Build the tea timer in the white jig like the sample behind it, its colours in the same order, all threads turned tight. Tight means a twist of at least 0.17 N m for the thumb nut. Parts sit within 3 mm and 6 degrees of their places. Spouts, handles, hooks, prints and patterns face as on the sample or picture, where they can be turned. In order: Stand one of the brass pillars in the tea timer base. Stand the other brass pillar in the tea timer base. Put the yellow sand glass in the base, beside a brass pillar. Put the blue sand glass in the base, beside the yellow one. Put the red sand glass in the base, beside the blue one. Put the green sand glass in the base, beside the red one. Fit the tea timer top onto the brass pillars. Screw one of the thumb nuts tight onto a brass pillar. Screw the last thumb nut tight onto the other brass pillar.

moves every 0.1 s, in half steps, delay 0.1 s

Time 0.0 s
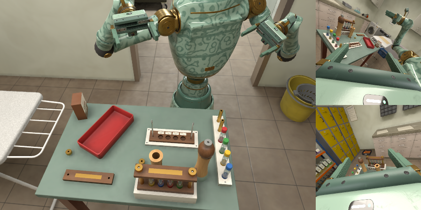C548 R484593395529513405404502471110e434645470 L593628441414514451450470581110e671679497

hold
R499492502 L499494502e508488503
R499478504e501484498 L500478503e519464511
R499462504e502470497 L499462504e525442517
R499452504e500456500 L499452504498500499500e523432516
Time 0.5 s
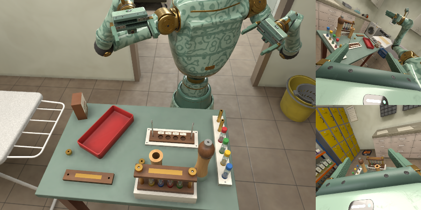C548 R484588396529513405404502471110e434641469 L592623442414514451450470581110e675672498

R500450503e498450503 L500450503e518432513
R500454500e498452503 L500454500e514438512
R501460498e499458504 L501460498e511444515
R501462498e500464503 L501462498e510446517
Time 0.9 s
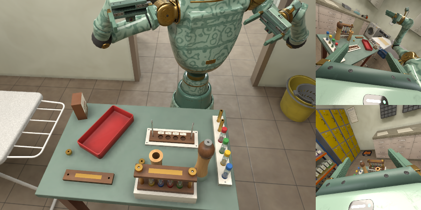C548 R484578396528513405404502471110e433630470 L592613442414514451449471581110e678658501

R500472500e503474502 L500472500502500501500e509450521
R501488498e504490501 L501488498e510468517
hold
hold
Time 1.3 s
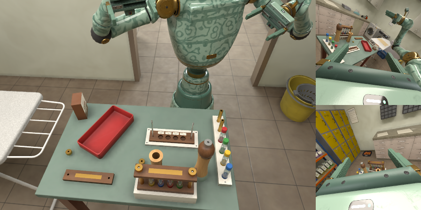C548 R484574396529513405404502471110e434627470 L592609441414514451450470581110e679650504

hold
hold
hold
B501495498
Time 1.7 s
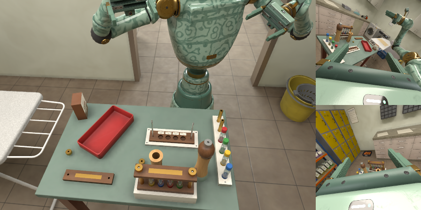C548 R484574395529513405404502471110e434627470 L593609441414514451450470581110e680651504

B504484494
B507472490
B509462486
B511454483
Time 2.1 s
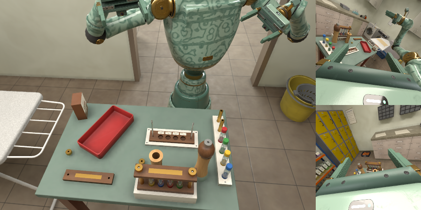C548 R471574392526513404403501474110e422627468 L580609435412514454452470582110e669651495

B512449481
B512447480
B512448480
B512451481
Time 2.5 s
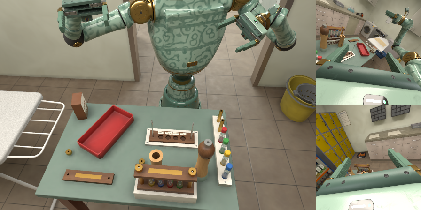C548 R445574386521513403402502479110e404627465 L557609423410514459456470585110e652651481

B510456484
B508465487
B506476491
B503488495
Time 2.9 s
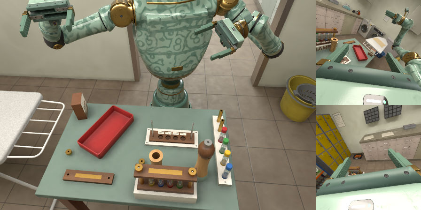C548 R422575382516513402401502484110e384627463 L535609414408514463460470587110e632651467

hold
hold
hold
hold
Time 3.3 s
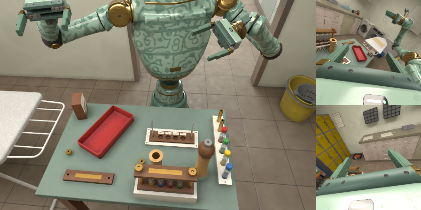C548 R421574383516513402401501484110e381627463 L535609414408514463461470587110e629650464

hold
L500490500
L504484501
L510498497500500497500
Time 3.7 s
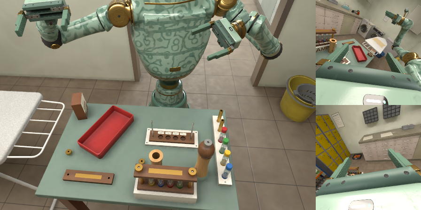C548 R421574383516513402401502484110e381627463 L535608413408514463461470587110e629649463

L516522491500498493460
L528552485501496488460
L538574480501496481460
L541584483501494474462
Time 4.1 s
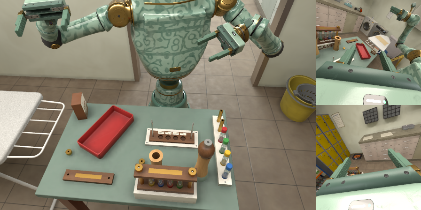C548 R421574383516513402401502484110e381627463 L540618410411522461456473586061e633650469

L542588485501494471500
L541586487502494470500
L541584490503492468500
L541582490505492469500
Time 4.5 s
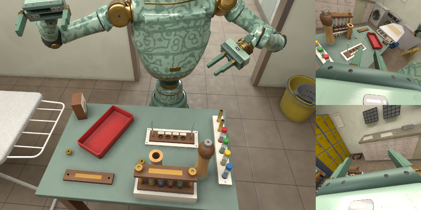C548 R421574383516513402401502484110e381627463 L549637407420542457447483583033e639647477

L543582491505492469500
L545582488505492469500
L545582485506494470500
L545582481507494473500
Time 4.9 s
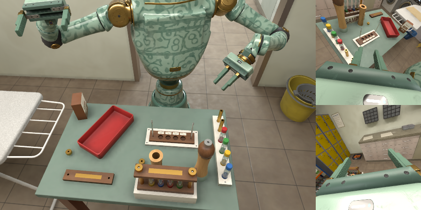C548 R421574383516513402401502484110e381627463 L558653405432558455441492580033e641644480

L545580478506494475500
L531572480505494479500
L515558482504496488500
L505538486502498494500
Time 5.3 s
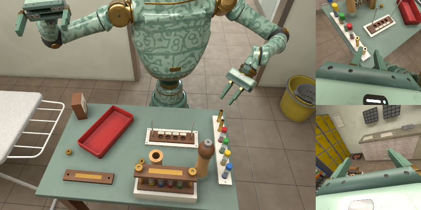C548 R421574383516513402401502484110e381627463 L566671400445571456437499577033e640645480

L496522492
L494510498
hold
hold
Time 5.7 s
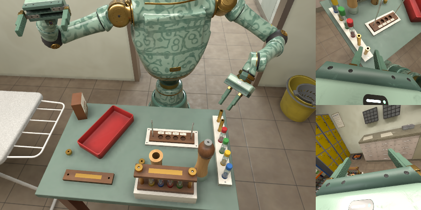C548 R421574383516513402401502484110e381627463 L565675398446571455436500577033e639647479

hold
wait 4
L500490500
L500482500
L502484501
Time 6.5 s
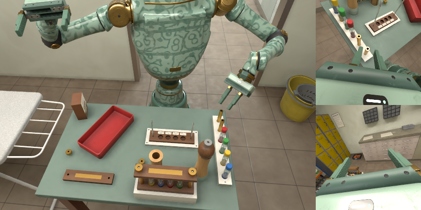C548 R421574383516513402401502484110e381627463 L565673398446571455436500577033e639646479

L503492502
L502504501
L501514498499502502500
L498518496
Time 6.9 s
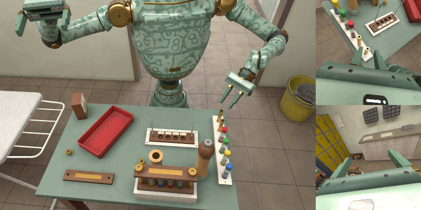C548 R421574383516513402401502484110e381627463 L566673398445571456437500577033e640646479

L495518494
L495510497
hold
hold
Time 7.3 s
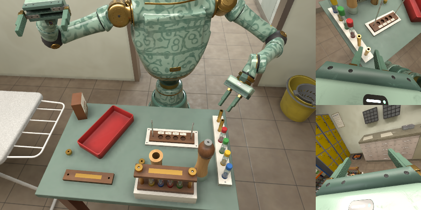C548 R421574383516513402401502484110e381627463 L565676398445571456437500578033e639648479

L500500500
L500500500
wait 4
L502498501
hold
hold
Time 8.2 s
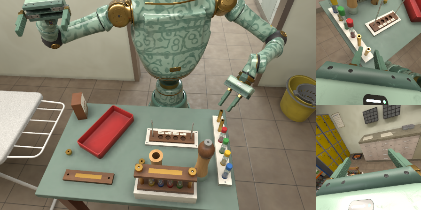C548 R421574383516513402401502484110e381627463 L565676397445571456437500578033e639648479

hold
L493512495
L487524491
L486532488
L485532490500498500500
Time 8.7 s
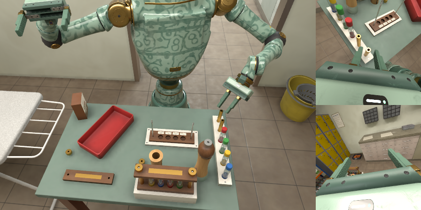C548 R421574383516513402401502484110e381627463 L563679396445571456437500578033e637650478

L487530491
L489522492
L493512495
hold
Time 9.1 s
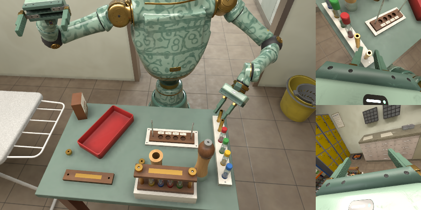C548 R421574383516513402401502484110e381627463 L561685394445571455436500577033e634653476

hold
hold
L502500501500500500476
hold
hold
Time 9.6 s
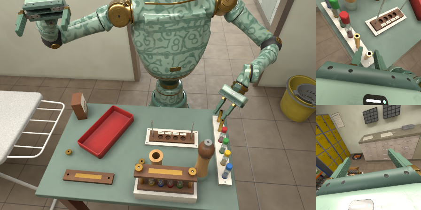C548 R421574383516513402401502484110e381627463 L561685394445571455436500577018e634653476

hold
hold
L500498500500500500494
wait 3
L499476502
L497452500
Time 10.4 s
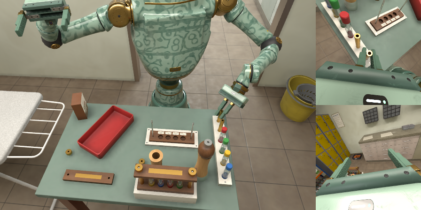C548 R421574383516513402401502484110e381627463 L561685394445571455436500577014e634653476

L488448496
L473450493500502500500
L446454487500504500500
L425458482500506500500
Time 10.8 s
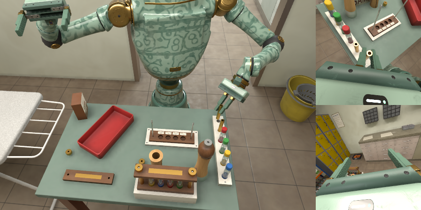C548 R421574383516513402401502484110e381627463 L558675393445571455437500577014e634650472

L413462478500508500500
L410464478500510500500
L410464478500510500500
L409464480499512502500
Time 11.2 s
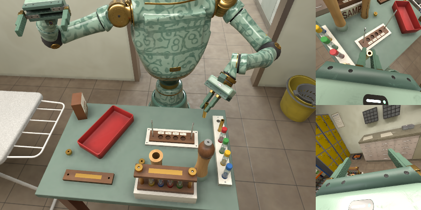C548 R421574383516513402401502485110e381627463 L537666388442571460442499582014e620648452

L409464480499512502500
L412462480500512500500e427482444
L412460480500512500500
L411460481499510502500
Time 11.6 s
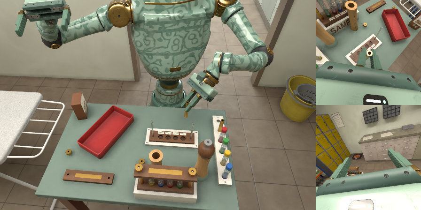C548 R421574383516513402401502485110e381627463 L519659384439571465449499586014e608645442

L411464481499510502500
L412468482499510502500
L421474484499506502500
L432482486500504500500
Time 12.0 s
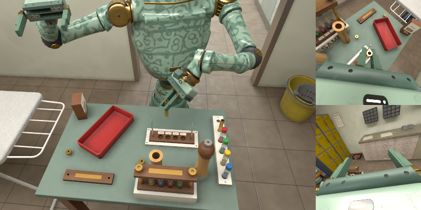C548 R421574382516513402401502485110e381627463 L497651379436571470457499590014e587637431

L451492490
L470500494497502500500
L487512498
L497520500
